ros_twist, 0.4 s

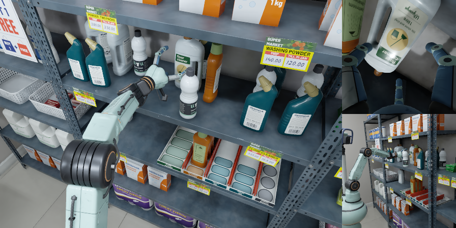R 752 93 522, 98 -21 0, 21 98 0, 126, tips 0 -71 146, 62 36 147, -61 36 146. Base. Camera -43 -255 1071, 66 30 -69, 41 -91 0

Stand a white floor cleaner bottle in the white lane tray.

twist: {linear: {x: 0.095, y: -0.027, z: 0.002}, angular: {x: 0.00, y: 0.00, z: 0.01}}
gripper: {position: 0.126}
thumb: {thumb_x: 0.000, thumb_y: 0.000, thumb_z: 0.000}
index: {index_x: 0.000, index_y: 0.000, index_z: 0.000}
middle: {middle_x: 0.000, middle_y: 0.000, middle_z: 0.000}
cmd_vel: {linear: {x: 0.000, y: 0.000}, angular: {z: 0.000}}
